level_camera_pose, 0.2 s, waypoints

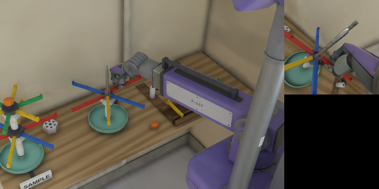R -59 1120 1310, 1 100 8, -59 -6 81, 7, tips 15 38 121, 24 59 122, 5 59 122, -8 29 64, -17 31 56. Base. Camera 1297, 2 66 75, 100 -3 0
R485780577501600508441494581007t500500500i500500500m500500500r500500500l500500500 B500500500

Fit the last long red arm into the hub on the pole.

R485782577501600507441495581000t501518493i498491497m500489495r500500498l501500501
